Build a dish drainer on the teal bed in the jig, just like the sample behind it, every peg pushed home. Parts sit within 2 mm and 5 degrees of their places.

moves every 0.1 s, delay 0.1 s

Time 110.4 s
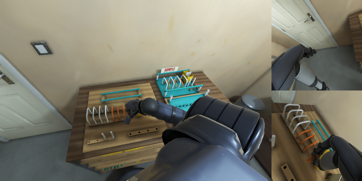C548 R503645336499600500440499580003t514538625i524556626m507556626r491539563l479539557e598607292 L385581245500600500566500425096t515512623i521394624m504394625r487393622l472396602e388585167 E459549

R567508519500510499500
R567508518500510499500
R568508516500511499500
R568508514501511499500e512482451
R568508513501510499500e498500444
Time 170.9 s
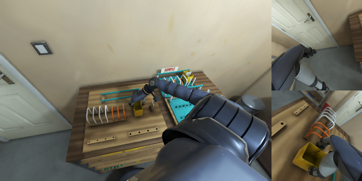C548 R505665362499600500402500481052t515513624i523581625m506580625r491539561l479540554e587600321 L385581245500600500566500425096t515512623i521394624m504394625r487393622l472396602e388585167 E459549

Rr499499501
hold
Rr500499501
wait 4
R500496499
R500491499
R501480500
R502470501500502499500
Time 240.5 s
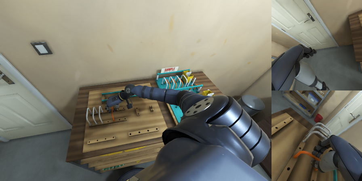C548 R461667354482598497404482481008t515535624i524559625m506558625r490540566l479540559e562606332 L385581245500600500566500425096t515512623i521394624m504394625r487393622l472396602e388585167 E459549

Rt500499500i500495500m500499499
Rt500502499i499500500m500498499
Rt500505499i499500500m500497499r500500499l500500499
Rr500500498l500500498
Rr500500497
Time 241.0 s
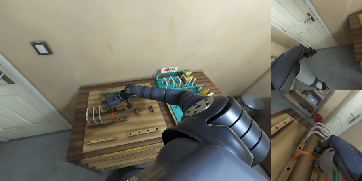C548 R461667354482598497404482481005t515535625i523556626m507555626r490540566l479540559e562606332 L385581245500600500566500425096t515512623i521394624m504394625r487393622l472396602e388585167 E459549

Rt500504499i500499499
hold
hold
Rt500502499m500498499r500499500l500500499
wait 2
Rt500503499r500499500
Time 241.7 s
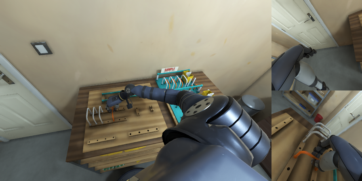C548 R461667354482598497404482481005t515536625i524557625m507555626r491539563l479540557e562606332 L385581245500600500566500425096t515512623i521394624m504394625r487393622l472396602e388585167 E459549

hold
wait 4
R500493500
R500486500
R500477500
R502473500500501500500
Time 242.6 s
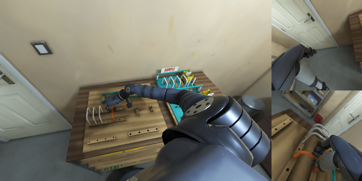C548 R461665354482598497404482481005t515536624i524557625m507555626r491538563l479540556e563605333 L385581245500600500566500425096t515512623i521394624m504394625r487393622l472396602e388585167 E459549

R508479500500505500500
R516491501500511499500
R528499501500520499500
R539500502500527500500
R546500500499531501500
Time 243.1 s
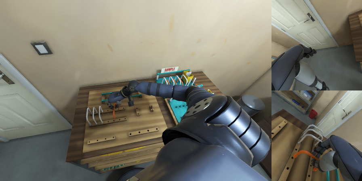C548 R468657354483599500401483497005t515536624i524557625m507555626r491538563l479540556e573599333 L385581245500600500566500425096t515512623i521394624m504394625r487393622l472396602e388585167 E459549

R548500500499534501500
R548500500500535500500e538508455
R548500502500536500500e531518445
R550501503500537500500e523522439
R551501504500537499500e515524436
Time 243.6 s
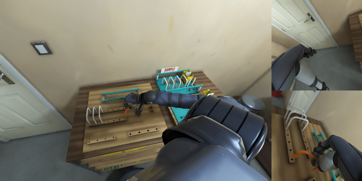C548 R495656355485598510422482559005t515536624i524557625m507555626r491538563l479540556e598601307 L385581245500600500566500425096t515512623i521394624m504394625r487393622l472396602e388585167 E459549

R551501503500536499500
R551502503500536499500
R551502503499537498500
R551502502499537498500
R550502502499536499500
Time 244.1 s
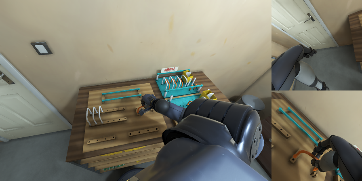C548 R519656357493598517468482593005t515536624i524557625m507555626r491538563l479540556e598610282 L385581245500600500566500425096t515512623i521394624m504394625r487393622l472396602e388585167 E459549

R551503502499536499500e479516465
R550503502499537499500e477516473
R549503502499537499500e475517481
R549502502499536499500e474517488
R549502502499536499500e474517495
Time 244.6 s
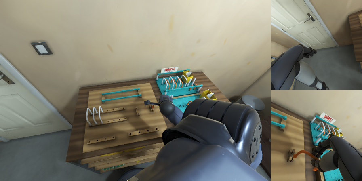C548 R546656359505598517532482593005t515536624i524557625m507555626r491538563l479540556e588618264 L385581245500600500566500425096t515512623i521394624m504394625r487393622l472396602e388585167 E459549

R549503503499536500500e474516503
R549503503499536500500e475515510
R549503502499536500500e477514517
R547503502498535500500e480512522
R540503502498531500500e484509524
